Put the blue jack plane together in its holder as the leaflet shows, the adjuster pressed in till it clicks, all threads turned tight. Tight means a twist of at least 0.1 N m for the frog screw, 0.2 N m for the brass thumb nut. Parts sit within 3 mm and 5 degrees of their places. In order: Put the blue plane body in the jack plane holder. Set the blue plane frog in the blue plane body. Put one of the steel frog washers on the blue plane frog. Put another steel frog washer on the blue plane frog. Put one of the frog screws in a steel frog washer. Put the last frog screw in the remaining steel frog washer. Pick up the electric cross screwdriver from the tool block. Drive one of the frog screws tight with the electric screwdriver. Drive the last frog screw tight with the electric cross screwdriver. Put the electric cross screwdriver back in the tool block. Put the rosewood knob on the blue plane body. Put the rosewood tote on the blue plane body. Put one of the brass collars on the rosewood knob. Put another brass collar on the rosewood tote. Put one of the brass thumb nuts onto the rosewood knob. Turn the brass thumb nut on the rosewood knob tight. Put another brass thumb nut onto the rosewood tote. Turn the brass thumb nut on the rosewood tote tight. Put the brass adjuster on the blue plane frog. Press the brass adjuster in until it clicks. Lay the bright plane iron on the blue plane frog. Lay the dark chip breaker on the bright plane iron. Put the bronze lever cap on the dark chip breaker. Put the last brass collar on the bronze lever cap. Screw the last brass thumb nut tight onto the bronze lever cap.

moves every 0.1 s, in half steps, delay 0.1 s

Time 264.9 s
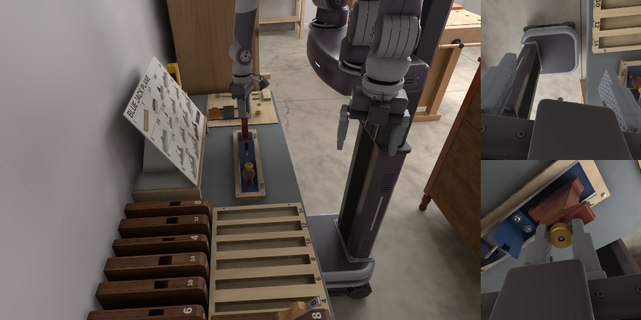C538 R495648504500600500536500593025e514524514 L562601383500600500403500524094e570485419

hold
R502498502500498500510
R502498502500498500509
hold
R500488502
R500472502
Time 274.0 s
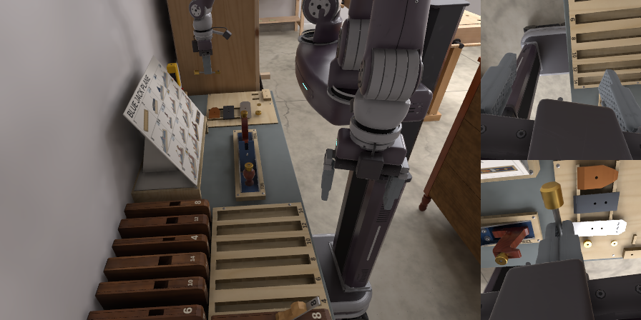C538 R457620534500600500486500599005e499509518 L544602341500600500403500524094e551485374

B515531500
B510521500
hold
hold
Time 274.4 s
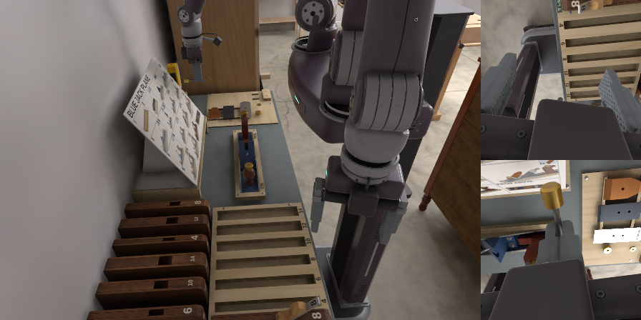C538 R452620521500600500486500599005e495509509 L538602328500600501403500524094e547485365

hold
hold
hold
hold
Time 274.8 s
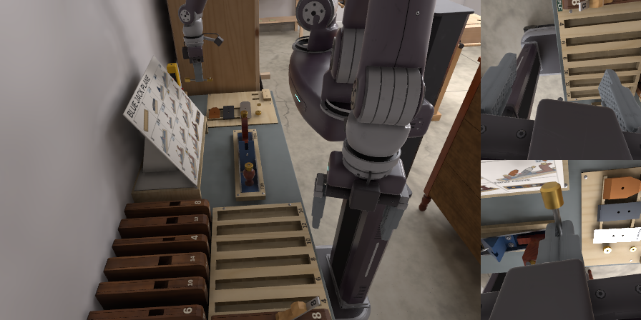C538 R453620523500600499486500599005e495509509 L539601330500600500403500524094e547485364

hold
hold
R504498504
hold
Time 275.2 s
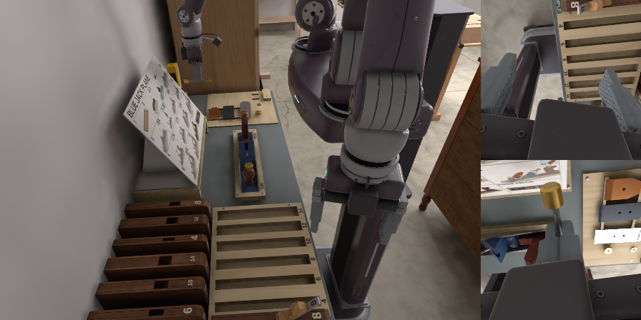C538 R452620522500600500486500599005e495509509 L539602329500600500403500524094e547485364

R504500500
R515506490500498504500
R530512479503498508500
R550518477506498517500
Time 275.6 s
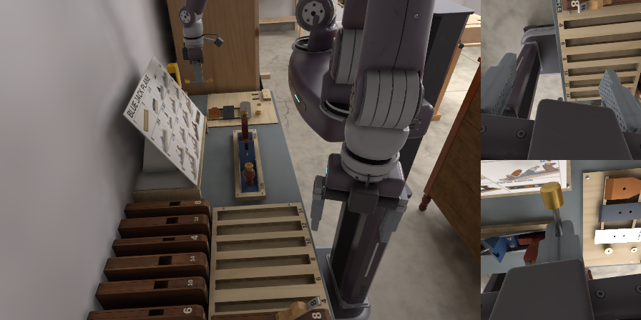C538 R454621521499600500485500599005e495508508 L539601330500600500403500524094e547485364

R566524479509500525500
R568520481509502527500e543490488 Le500500498
R561514486508500523500e541498486 Le500500496
R557514484508500521500e527500489
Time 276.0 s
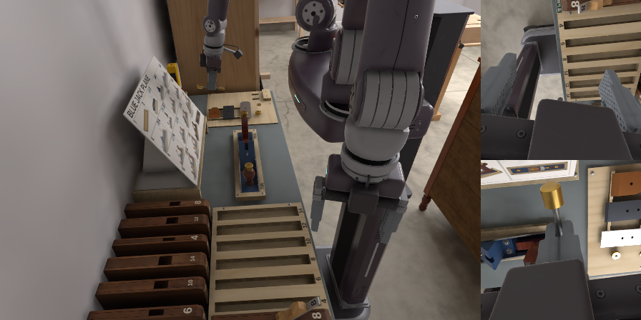C538 R468626516480598507486490599005e505505505 L539601329500600500403500524094e547485364

R556512478510500517500e513502487
R558510474514500515500
R550508477515508509500
R538504480510518503500
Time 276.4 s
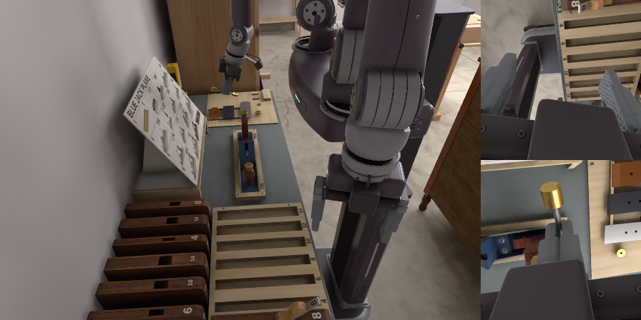C538 R480629511468593516489480597005e507506500 L539601329500600500403500524094e547484364

R528502481504526500500
R524504481502534500500
R522504482500536502500
R520502480498536502500
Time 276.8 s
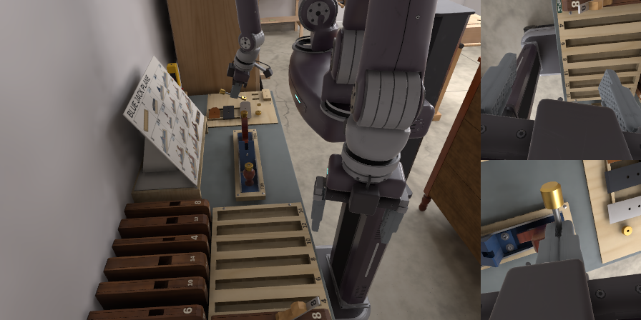C538 R486630507471592525507476597005e505507493 L539601329500600500403500524094e547484364

R516502480498536504500
R516502478500534504500
R514502478501534506500
R512502479501536506500
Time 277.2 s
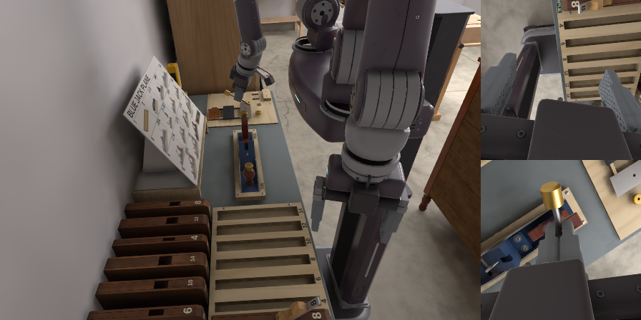C538 R490630502476592532534477591005e503508484 L539601329500600500403500524094e547484364

R512504479501536506500
R510504479503534508500
R508504479503534508500
R508504479503534508500
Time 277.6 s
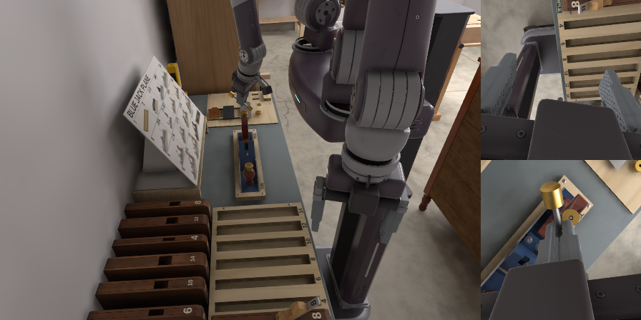C538 R492631497481590540559478578005e502510474 L539601329500600500403500524094e547484364

R508504481503534510500
R506504481503534512500
R506504481505534512500
R504504483505534512500
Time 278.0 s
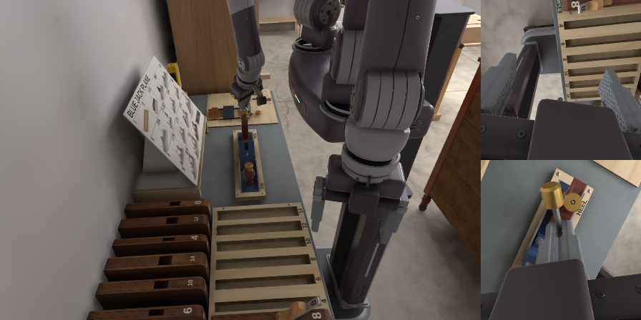C538 R494632492487587547581482555005e500513463 L539601329500600500403500524094e547484364

R504506483505534512500
R505506485505532514500
R505506485507532513500
R505506485507532513500
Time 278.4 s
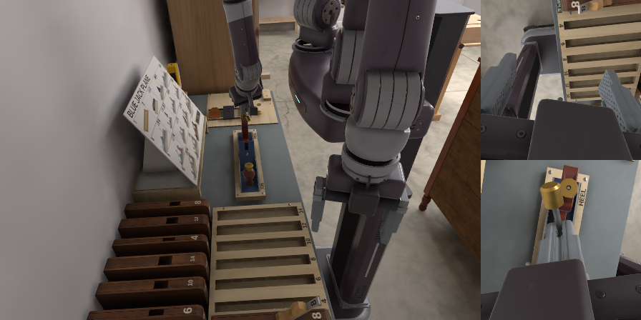C538 R495634488492584554594489531005e499517456 L539601329500600500403500524094e547484364

R504508483507528513500
R504510481507526513500
R504514479507522511500
R503520476507516507500
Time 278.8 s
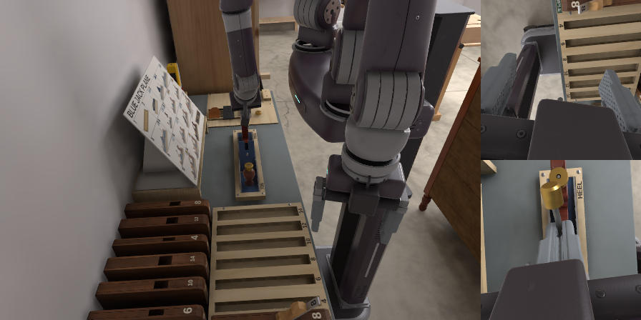C538 R496636484496580560599497512005e499520451 L539601329500600500403500524094e547484364

R503530472
R501538470
R502542480
R501544492
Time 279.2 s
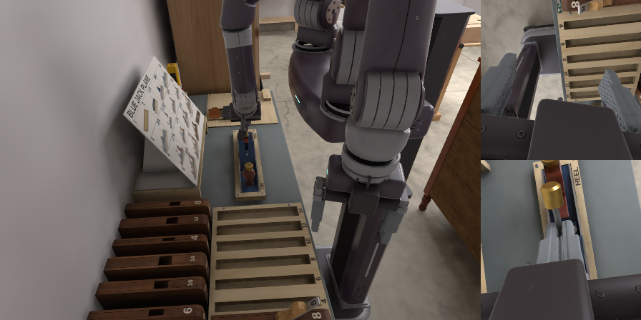C538 R496642477498577563600500504005e499529443 L539601329500600500403500524094e547484364

R500544500
R500538502
R502522502
R502506502
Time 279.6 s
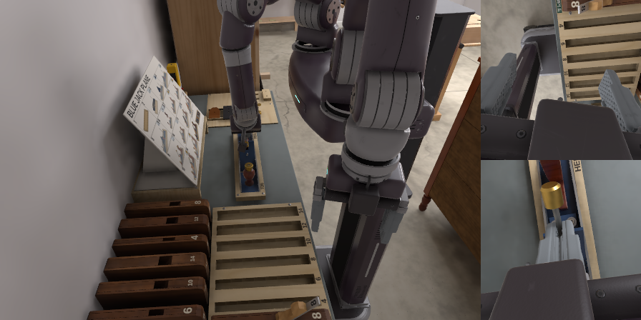C538 R496652476498578563600500504005e498538441 L539601329500600500403500524094e547484364

hold
hold
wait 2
R500500504
hold
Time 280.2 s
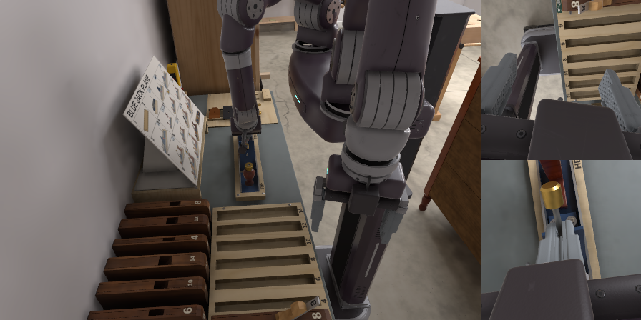C538 R496653476497578563600500505005e498539441 L539601329500600500403500524094e547484364

hold
hold
R500500504500500502500
R501502508501496506500
R499504510501494508500
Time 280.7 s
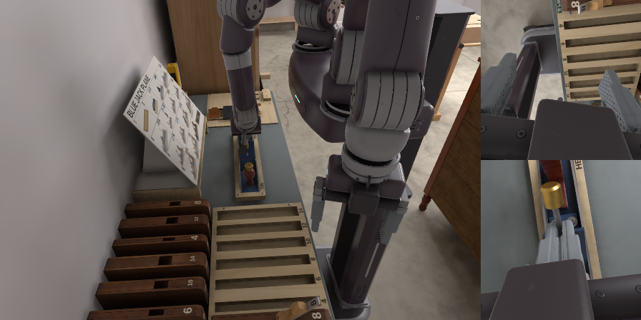C538 R496654476496578563600501505005e498539441 L539601329500600500403500524094e547484364

R501504510501494508500
R501504512501494506500
R501504512501492506500
R499506510501494508500
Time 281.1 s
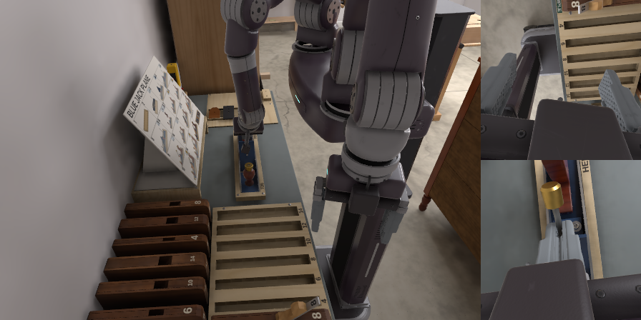C538 R496655479488577563599507511005e500541441 L539601329500600500403500524094e547484364

R499506508
R501506508
R501506510500498500500
R500498502500500500500
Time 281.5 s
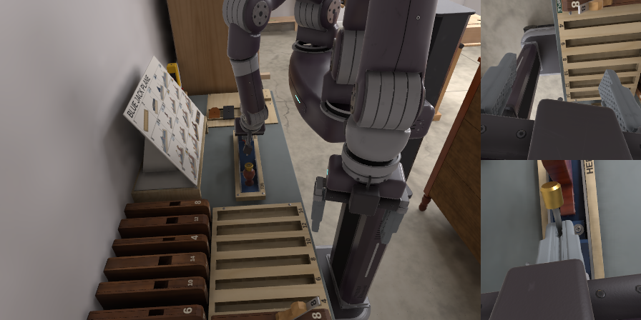C538 R496657480485577563599509512005e500543441 L539601329500600500403500524094e547484364

hold
hold
hold
hold
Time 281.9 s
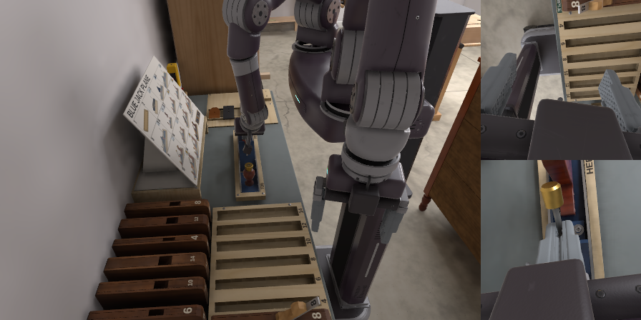C538 R496656480486577563599509512005e501543441 L539601329500600500403500524094e547484364

hold
R503498506500498500500
hold
R500498504
hold
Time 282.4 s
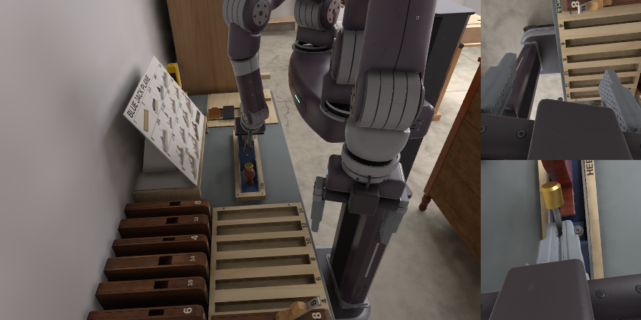C538 R496656480485577562599509513005e501543441 L539601329500600500403500524094e547484364

R498500502
R500500500
R500500500
R500502500
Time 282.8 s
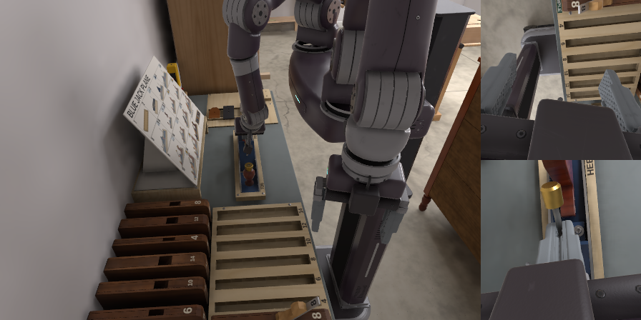C538 R496656480485577563599509513005e501543441 L539601329500600500403500524094e547484364

hold
R502500500
hold
R504498504
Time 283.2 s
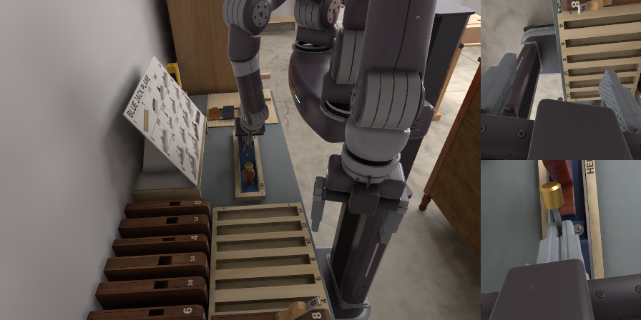C538 R496656480485577562599509513005e501543441 L539601329500600500403500524094e547484364

hold
hold
R502496504
R503496506
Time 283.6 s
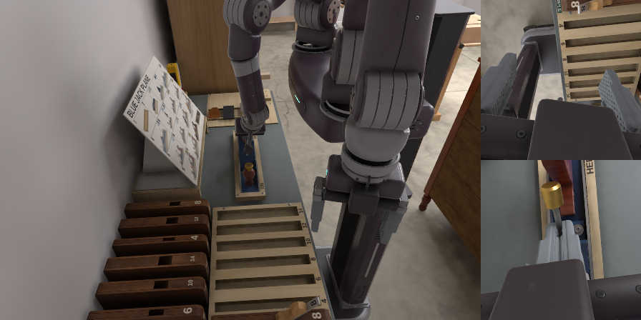C538 R496656480485577562599509513005e501543441 L539601329500600500403500524094e547484364

hold
R500498504
R500498502
R500500500
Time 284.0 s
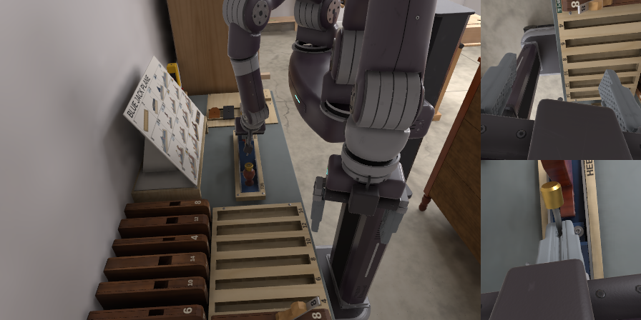C538 R496656480485577562599509513005e501543441 L539601329500600500403500524094e547484364

hold
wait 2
R502500502
R501502506
R501504508
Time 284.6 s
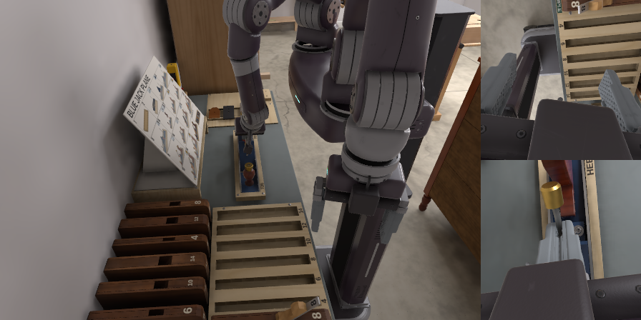C538 R496656480485577562599509513005e501543441 L539601329500600500403500524094e547484364

R501504508
R501504508
R501504508
R502498502
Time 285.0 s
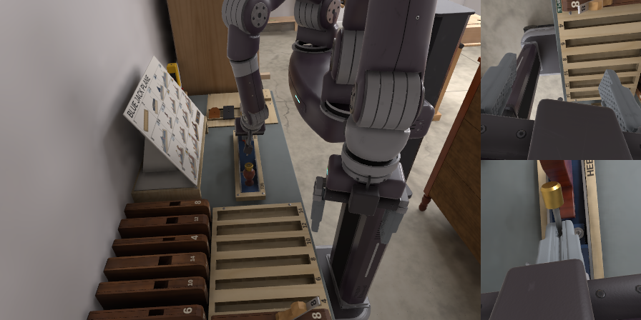C538 R496657481485577562599509513005e500544442 L539601329500600500403500524094e547484364

hold
hold
hold
hold
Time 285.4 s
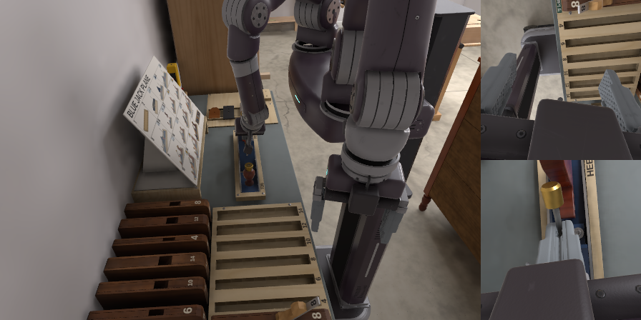C538 R496657481485577562599509513005e500544442 L539601329500600500403500524094e547484364

hold
R500500502500500500511
hold
hold
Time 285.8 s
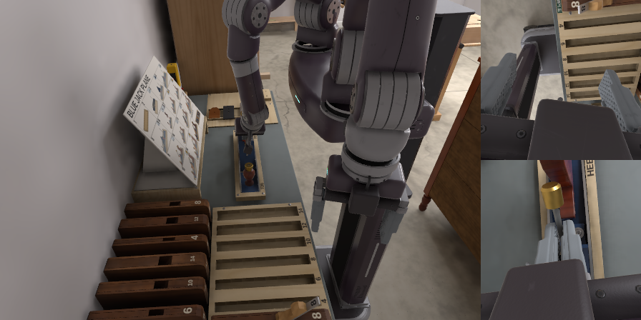C538 R496657481485577562599509513016e500544442 L539601329500600500403500524094e547484364

hold
R502496500
R503486492
R502480482
R500486480502500498500
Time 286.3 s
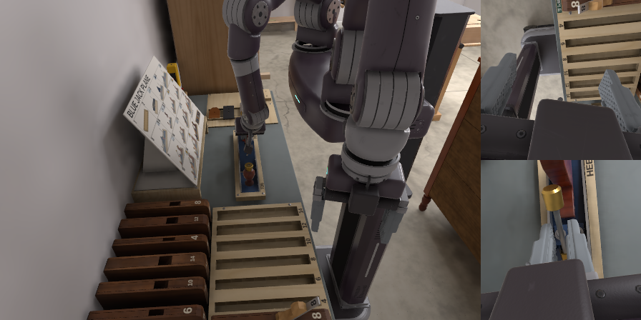C538 R496655480485577562599509513016e502541440 L539601329500600500403500524094e547484364

R496498482504504496500
R492510479508506495500
R489520475509508493500
R492522477509510493500
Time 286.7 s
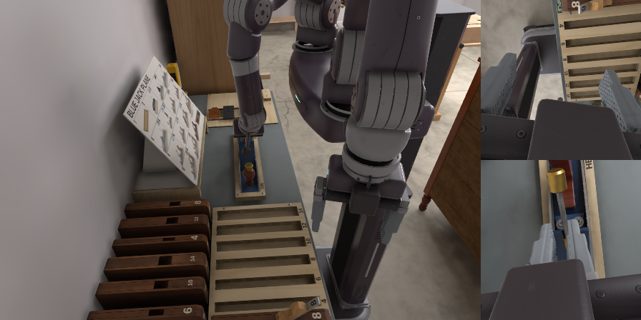C538 R495655475488575565599506511016e501543438 L539601329500600500403500524094e547484364

R492522481507508493500
R495520492506504495500
R498516504502502498500
R501512508
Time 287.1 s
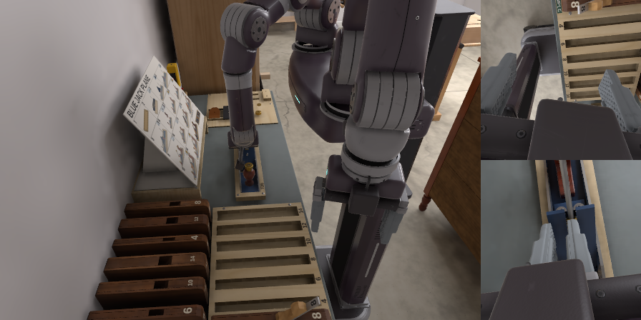C538 R493660471496571571600501505016e499550435 L539601329500600500403500524094e547484364

R501508508
R501504508500500500500
R501506510
R501508512
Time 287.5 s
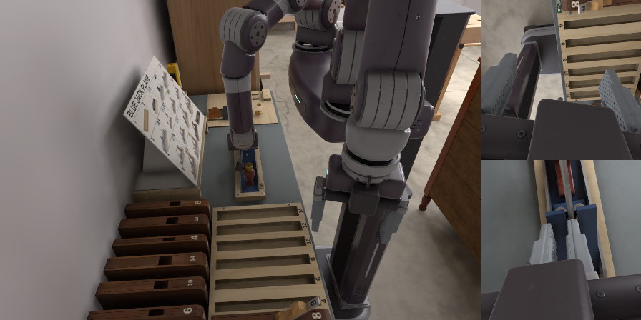C538 R493662472497571571600500505016e498552436 L539601329500600500403500524094e547484364

R501510514
hold
R502510516
R499510514
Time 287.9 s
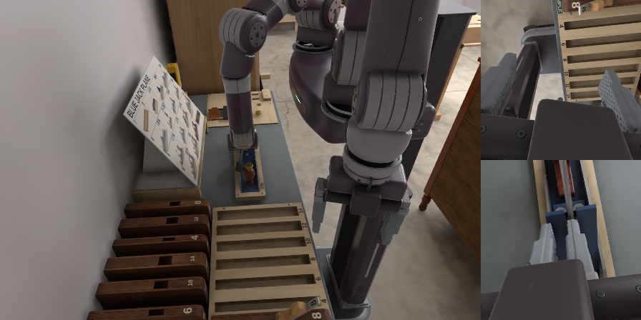C538 R493662472497571571600500505016e498552436 L539602329500600500403499524094e547484364

R501508512
R502498502
R503486490
R508470477
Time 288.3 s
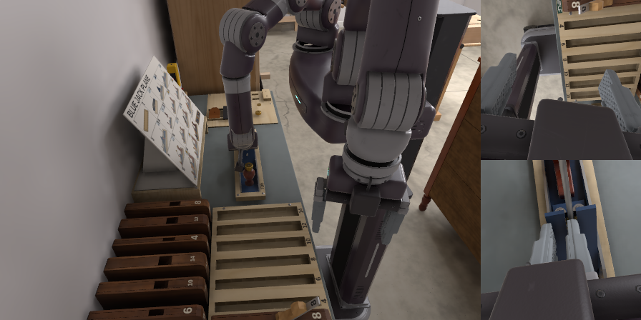C538 R493662472497571571600500505016e498552436 L539602329500600500403500524094e547484364

R515462470
R517468474
R514478484
R510488497
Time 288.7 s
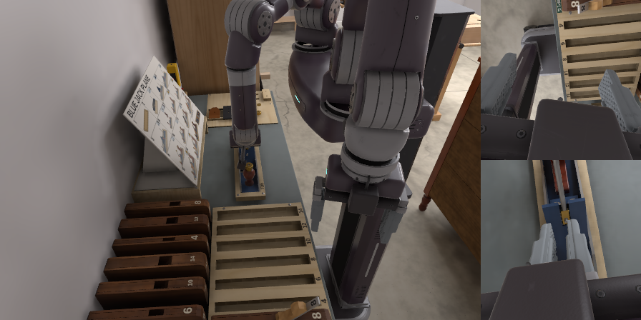C538 R496655466496571570600500505016e503545432 L539602329500600500403500524094e547484364

R502496502
hold
hold
R501488492
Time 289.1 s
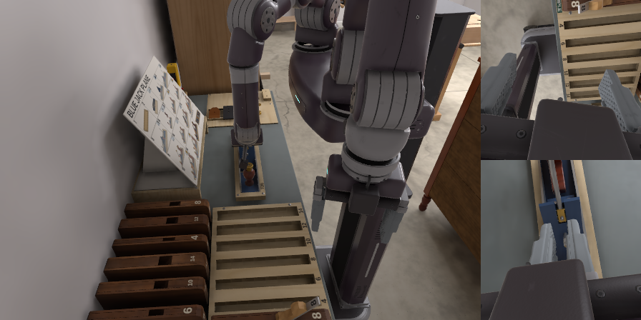C538 R497654465496571571600500505016e503544431 L539601329500600500403500524094e547484364

R501476488
R500468502
R496462523
R493454545498500500500
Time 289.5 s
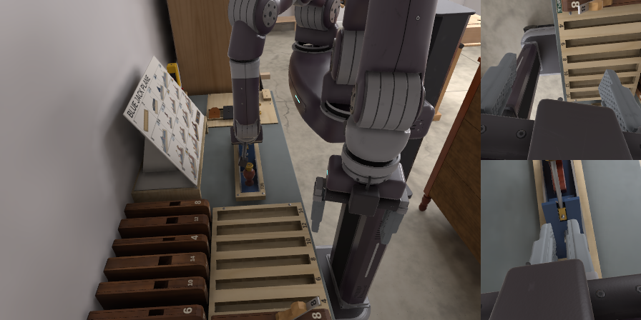C538 R497649464496571571600500505016e504540431 L539601329500600500403500524094e547484364

R490450561496498500500
R488456564492490497500
R492468559489484493500
R494476557485478491500
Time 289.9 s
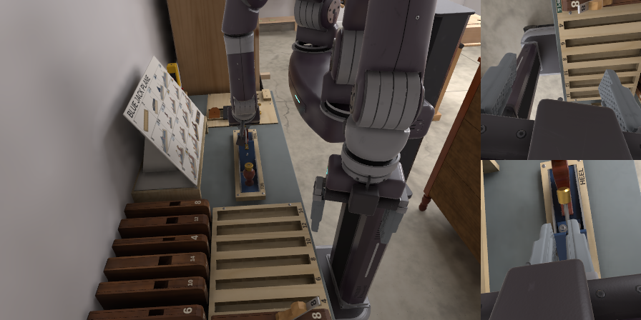C538 R494639477494575566599499510016e500525444 L539601329500600500403500524094e547484364

R494480555483472492500
R494484561483470492500
R495488569483470494500
R495494583482472500500
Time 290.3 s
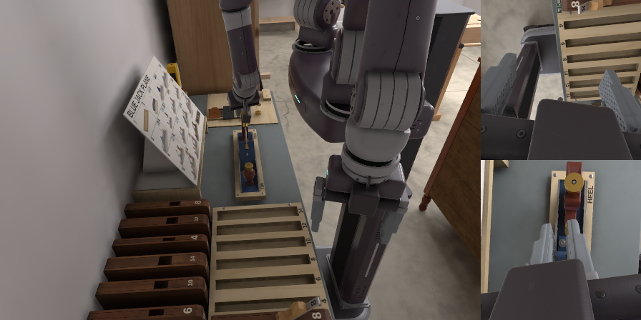C538 R492635488488582556596495528016e499518456 L539601329500600500403500524094e547484364

R493500591480474504500
R496508595481480506500
R498516595481488510500
R498522595481496512500
